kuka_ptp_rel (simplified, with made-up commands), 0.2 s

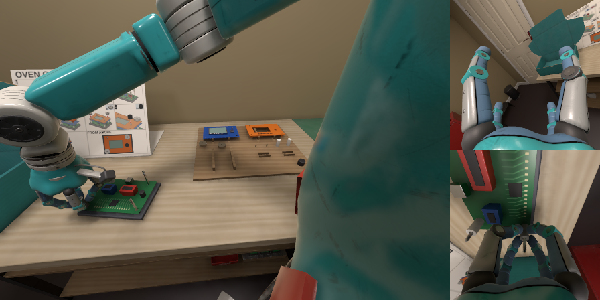R joints 72 21 -88 69 71 -59 -9, 521 -52 44, 19 10 -98, 21 97 14, 14, tips 0 -14 122, 13 0 123, 0 13 123, -14 0 122. L joints -61 73 37 143 -62 -10 -123, 344 406 368, 95 -31 -7, -29 -94 17, 126, tips 0 73 123, 73 0 123, 0 -73 123, -73 0 123. Torso joints 484. Base. Head -55 36. Camera 126 -72 343, 46 -66 -59, -82 -57 0

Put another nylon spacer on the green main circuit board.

R: PTP_REL {A1 1.30, A2 1.44, A3 0.82, A4 2.59, A5 0.54, A6 -1.65, A7 0.84}
R: GRIP(27.3)
R: SET_thumb({thumb_x 0.0, thumb_y -6.5, thumb_z 0.0})
R: SET_index({index_x 7.4, index_y 0.0, index_z -0.1})
R: SET_middle({middle_x 0.0, middle_y 7.3, middle_z -0.1})
R: SET_ring({ring_x -6.3, ring_y 0.0, ring_z -0.1})
